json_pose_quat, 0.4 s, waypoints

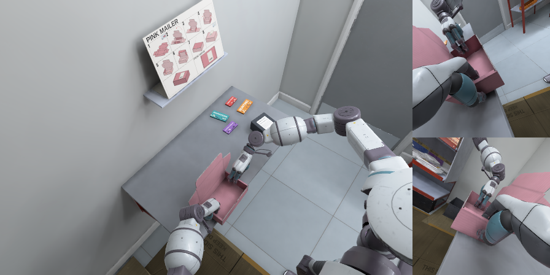R 612 -117 900, 2 39 -92, 4 92 39, 5, tips 21 47 150, 30 72 153, 6 74 153. L 595 114 871, -1 3 -100, -7 100 3, 4, tips 20 -45 152, 30 -68 152, 6 -70 152. Base. Camera 259 449 2212, 41 -42 -81, -76 -64 -5
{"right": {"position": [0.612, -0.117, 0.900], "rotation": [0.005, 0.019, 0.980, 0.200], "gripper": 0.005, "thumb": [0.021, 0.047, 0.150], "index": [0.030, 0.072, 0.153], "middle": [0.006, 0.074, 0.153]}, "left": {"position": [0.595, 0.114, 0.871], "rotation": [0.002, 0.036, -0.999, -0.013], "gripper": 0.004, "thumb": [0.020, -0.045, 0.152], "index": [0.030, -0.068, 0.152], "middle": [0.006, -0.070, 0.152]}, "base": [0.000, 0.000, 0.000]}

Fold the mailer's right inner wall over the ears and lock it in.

{"right": {"position": [0.612, -0.110, 0.895], "rotation": [0.002, 0.020, 1.000, -0.009], "gripper": 0.000, "thumb": [0.024, 0.066, 0.143], "index": [0.029, 0.059, 0.148], "middle": [0.006, 0.069, 0.151]}, "left": {"position": [0.595, 0.114, 0.862], "rotation": [0.004, 0.035, -0.999, -0.014], "gripper": 0.000, "thumb": [0.024, -0.071, 0.142], "index": [0.029, -0.055, 0.147], "middle": [0.006, -0.064, 0.150]}}
